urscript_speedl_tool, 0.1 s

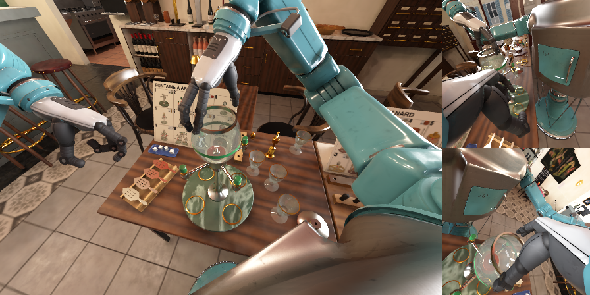R -12 188 264, 1 100 -1, -69 0 -72, 96, tips 16 -18 120, 21 106 124, 4 110 124. L -249 247 178, 10 88 -47, -98 -1 -21, 34, tips 15 -13 111, 16 -81 111, 6 -43 74. Base. Camera 575, 0 74 67, 100 0 0

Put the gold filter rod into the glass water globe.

speedl(in_tool([0.001, 0.000, -0.053, 0.00, 0.00, 0.00]), a=5) # right
rq_move(0) # right
set_thumb([0.000, 0.000, 0.000]) # right
set_index([0.000, 0.000, 0.000]) # right
set_middle([0.000, 0.000, 0.000]) # right
speedl(in_tool([0.000, 0.000, 0.000, 0.00, 0.00, 0.00]), a=5) # left
rq_move(164) # left
set_thumb([0.000, 0.000, 0.000]) # left
set_index([0.000, 0.000, 0.000]) # left
set_middle([0.000, 0.000, 0.000]) # left
set_base([0.000, 0.000, 0.00])
